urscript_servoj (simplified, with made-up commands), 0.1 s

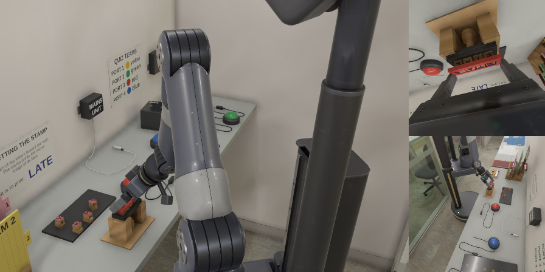R joints 84 38 115 91 30 -133, 216 -404 116, 54 -35 -77, 55 83 1, 97. Torso joints 558. Base. Camera 215 592 853, -20 -86 -48, -98 21 3
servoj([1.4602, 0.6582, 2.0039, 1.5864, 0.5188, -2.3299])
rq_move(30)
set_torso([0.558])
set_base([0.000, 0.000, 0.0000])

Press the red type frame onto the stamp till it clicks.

servoj([1.4602, 0.6560, 2.0025, 1.5788, 0.5173, -2.3228])
rq_move(52)
